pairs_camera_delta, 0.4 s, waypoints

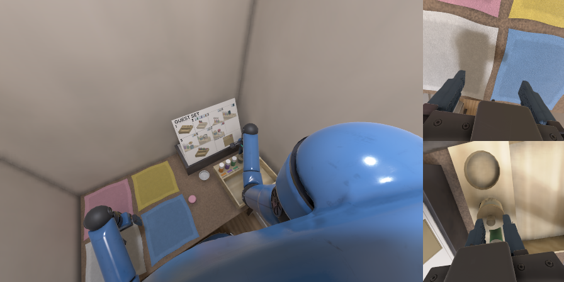R 197 87 921, 0 63 78, 49 68 -55, 32. L -376 397 662, 0 63 77, 87 -38 32, 94. Base. Camera 911, 0 -63 -78

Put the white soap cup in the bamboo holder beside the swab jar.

R: position x=+8 y=+45 z=-49 rotation rx=-0.1 ry=-0.3 rz=-0.4 grip=+16 | L: position x=+0 y=+0 z=+0 | base forward=+0 left=+0 turn_left=+0.0
